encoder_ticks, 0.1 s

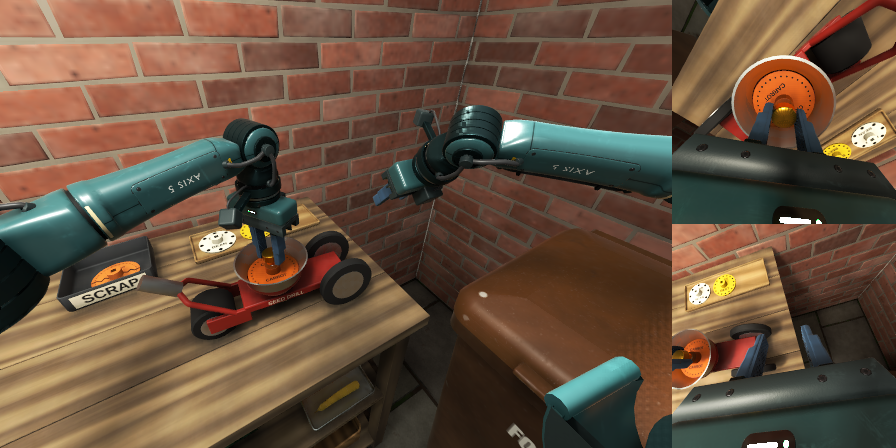R joints 119 72 -110 119 -109 61 48, 517 -298 221, 68 7 -73, 11 -99 0, 48. L joints 91 -1 -82 62 -93 97 -165, 516 -50 145, 1 1 -100, 74 67 1, 30. Torso joints 333. Base. Camera 113 -31 478, 77 -29 -57, -35 -94 0
3398,2863,799,3406,808,2738,2593,48,3084,2036,1114,2749,986,3157,165,30,333,0,0,2048

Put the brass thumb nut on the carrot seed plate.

3398,2864,799,3408,808,2738,2594,48,3088,2036,1112,2755,983,3158,145,0,333,0,0,2048
